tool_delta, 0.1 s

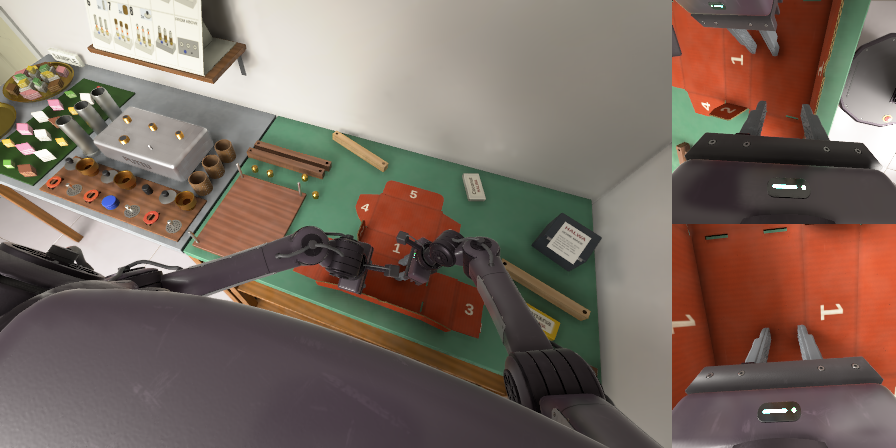R 188 823 334, -33 94 13, 35 -1 94, 39. L 72 735 288, 27 94 22, -29 30 -91, 50. Base. Camera 840, 0 86 51, 100 0 0

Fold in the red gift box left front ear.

R495494511500499500501 L475539475499491502461 B500500500
